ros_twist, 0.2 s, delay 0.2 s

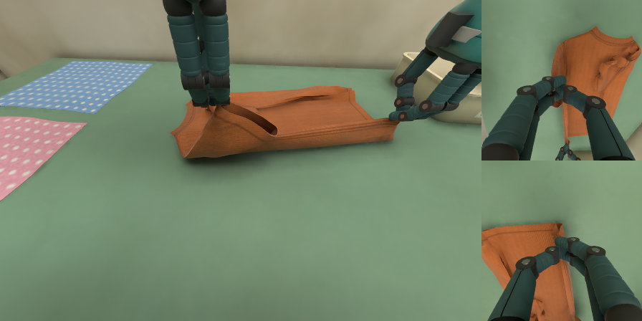R 441 -275 67, 5 0 -100, -100 -8 -5, 0, tips 0 0 143, 12 -2 144, -12 1 145. L 379 33 133, 9 1 -100, 99 7 9, 0, tips 0 -2 144, 12 -1 146, -12 0 145. Base. Head 0 49. Camera 186 0 235, 66 0 -75, 0 -100 0

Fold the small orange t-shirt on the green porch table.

right_twist: {linear: {x: 0.045, y: 0.002, z: 0.009}, angular: {x: 0.00, y: 0.08, z: 0.00}}
right_gripper: {position: 0.000}
right_thumb: {thumb_x: 0.000, thumb_y: 0.000, thumb_z: 0.000}
right_index: {index_x: 0.000, index_y: 0.000, index_z: 0.000}
right_middle: {middle_x: 0.000, middle_y: 0.000, middle_z: 0.000}
left_twist: {linear: {x: 0.100, y: 0.009, z: 0.025}, angular: {x: 0.00, y: 0.00, z: 0.00}}
left_gripper: {position: 0.000}
left_thumb: {thumb_x: 0.000, thumb_y: 0.000, thumb_z: 0.000}
left_index: {index_x: 0.000, index_y: 0.000, index_z: 0.000}
left_middle: {middle_x: 0.000, middle_y: 0.000, middle_z: 0.000}
cmd_vel: {linear: {x: 0.000, y: 0.000}, angular: {z: 0.00}}
head: {pan: 0.00, tilt: 0.00}
